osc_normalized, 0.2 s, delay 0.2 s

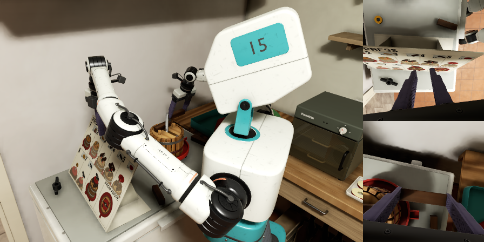R 536 -524 178, 33 -12 -94, -33 -94 1, 99. L 559 31 323, -1 0 -100, -97 26 1, 30. Base. Camera -61 710 861, 37 -80 -47, -90 -44 4

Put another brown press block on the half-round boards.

[-0.185, 0.185, 0.090, -0.001, -0.003, 0.029, -0.40, 0.000, 0.000, 0.000, 0.000, 0.000, 0.000, 0.54, 0.000, 0.000, 0.000]
